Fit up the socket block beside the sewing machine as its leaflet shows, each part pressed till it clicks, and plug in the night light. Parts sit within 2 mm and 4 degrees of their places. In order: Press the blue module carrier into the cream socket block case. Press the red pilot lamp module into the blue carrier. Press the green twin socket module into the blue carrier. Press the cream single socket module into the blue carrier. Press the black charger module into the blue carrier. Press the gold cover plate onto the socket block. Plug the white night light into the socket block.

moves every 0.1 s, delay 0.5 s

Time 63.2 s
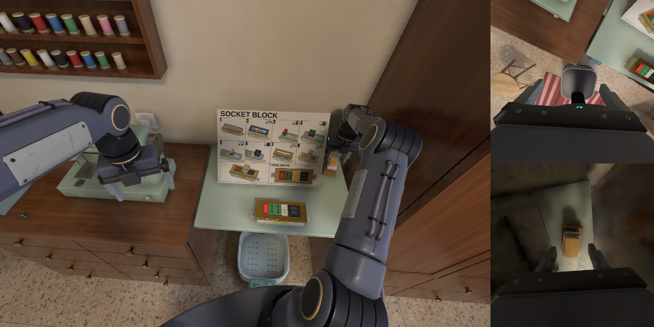C550 R593677399500600500599500485061e578585323 L439619320500600500596500529110e426538239

R500507497
hold
R499501496
R499500496500500499460
R499500497500500499460
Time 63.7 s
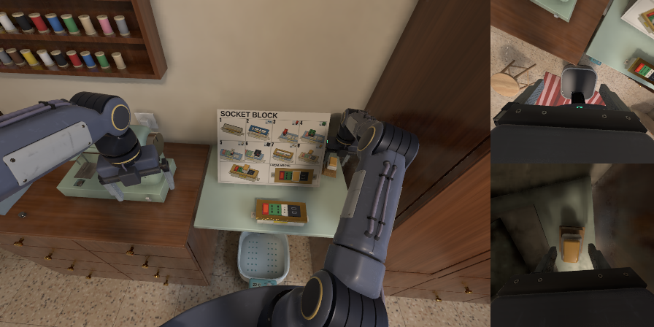C550 R593682399500600500599500484061e578587324 L439619320500600500596500529110e426538239

R499500497500500500460
hold
R500500496500500500460
R500500496500500500490
R500498496500500500490
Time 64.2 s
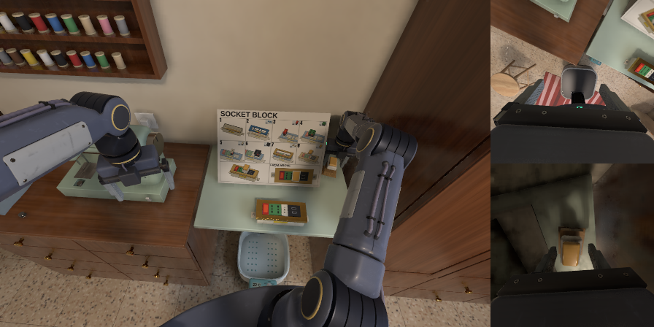C550 R593683399500600500599500484061e578588325 L439619320500600500596500529110e426538239

R499491496500500500490
R499482496501500500490
R499478493
R499477487
R498479478
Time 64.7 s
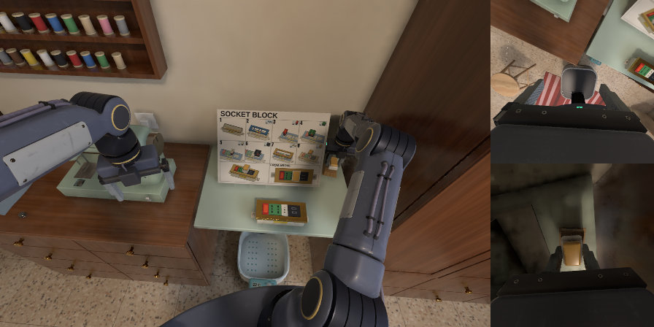C550 R593684399500600500599500484037e578588325 L439619320500600500596500529110e426538239

R497481471
R490483465
R482485462500499500500e494482490
R471491463499498500500e491486493
R462496465499498500500
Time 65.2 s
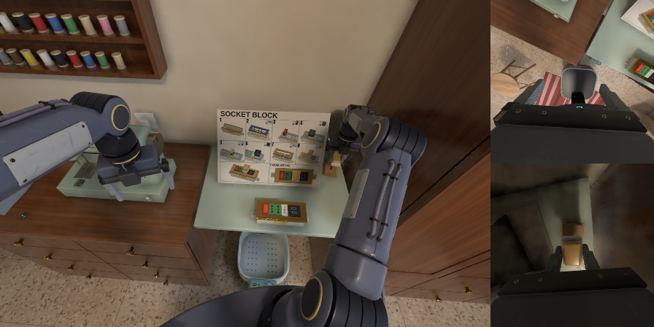C550 R593675396500600500599500484037e578581321 L439619320500600500596500529110e426538239

R459500468
R459500468500498500500
R459500468
R457500467500498500500
R458500468
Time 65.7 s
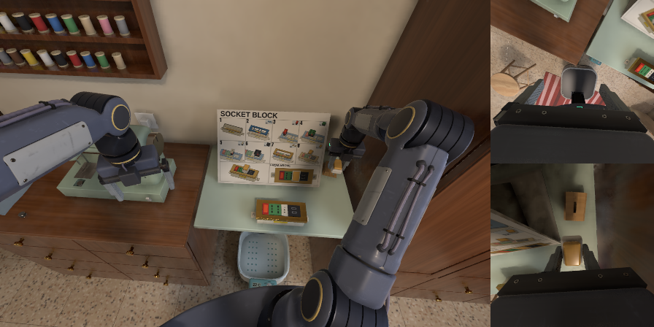C550 R585666379500600501599500486037e577563308 L439619320500600500596500529110e426538240

R459500469499498500500
R459500469
R460500470500498501500
R466500474
R473501478500499500500
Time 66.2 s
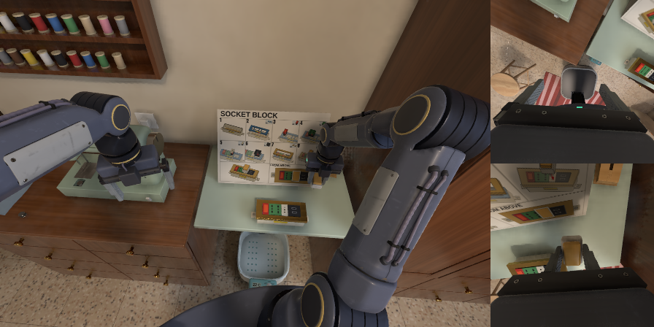C550 R562666362501600501599500489037e570552299 L439619320500600500596500529110e427538240

R483504485
R491507492
R497506496
hold
hold
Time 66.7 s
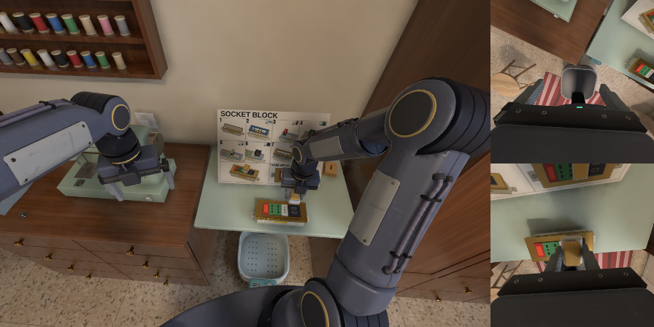C550 R540666346500600500600500492037e563546294 L440619320500600500596500529110e427538240

hold
hold
hold
R502500499
hold
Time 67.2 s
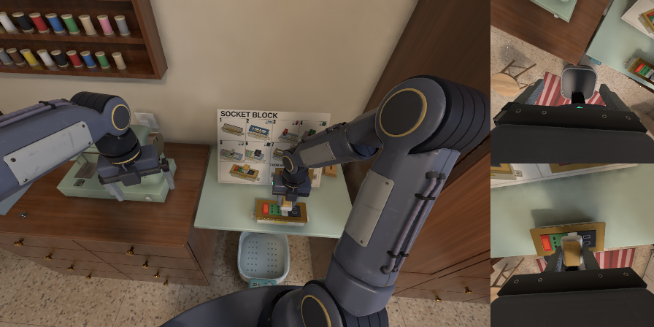C550 R535669342500600500600500493037e560546295 L439619320500600500596500529110e427538240

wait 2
R500502498500499500500
R501504498
R501505498
R501505498
R501506498
R500506498
R500506498
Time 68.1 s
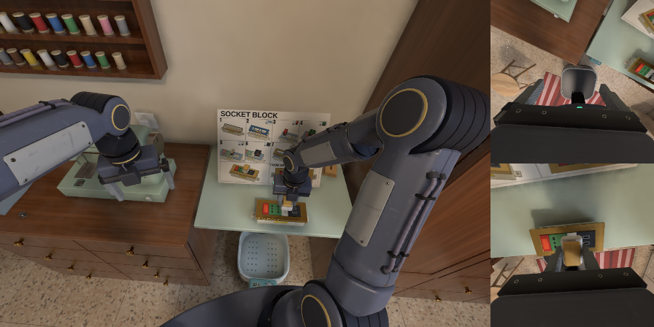C550 R535669342500600500600500493037e561546295 L439619320500600500596500529110e427538240

R501505499
R500507499
R500509498
R501509498
R501507498
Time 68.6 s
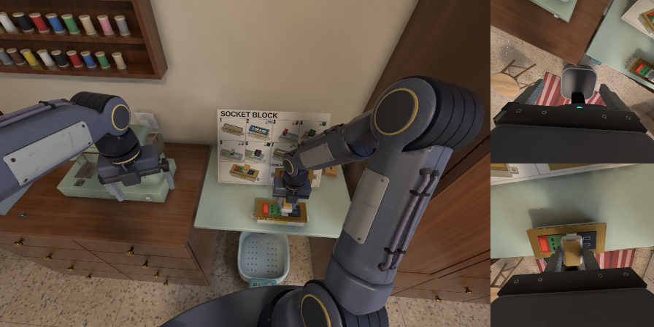C550 R535672342500600500600500493037e560548297 L439619320500600500596500529110e427538240

R501508498
R500510498
R500511498
R501512498
R501510498
